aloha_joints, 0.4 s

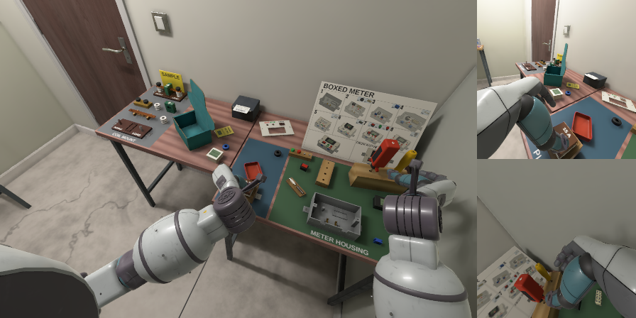R joints 2 16 1 132 -26 -78 110, 578 -375 230, 85 6 -53, 6 -100 -1, 62, tips 21 16 153, 30 99 155, 6 99 154. L joints 14 28 -42 127 -27 -91 117, 548 120 106, 59 -25 -77, -48 -87 -9, 49, tips 22 -10 153, 22 -106 154, 9 -54 93. Torso joints 568. Camera 104 18 726, 64 15 -75, 22 -97 0
[0.240, 0.495, -0.740, 2.208, -0.469, -1.580, 2.036, 0.41, 0.022, -0.010, 0.153, 0.022, -0.106, 0.154, 0.009, -0.054, 0.093, 0.039, 0.276, 0.011, 2.311, -0.449, -1.358, 1.912, 0.53, 0.021, 0.016, 0.153, 0.030, 0.099, 0.155, 0.006, 0.099, 0.154, 0.568]

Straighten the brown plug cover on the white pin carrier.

[0.212, 0.343, -0.748, 2.126, -0.660, -1.673, 2.246, 0.41, 0.022, -0.011, 0.153, 0.021, -0.105, 0.154, 0.009, -0.054, 0.093, 0.037, 0.276, 0.011, 2.310, -0.450, -1.357, 1.913, 0.52, 0.021, 0.016, 0.153, 0.030, 0.099, 0.155, 0.006, 0.100, 0.154, 0.569]
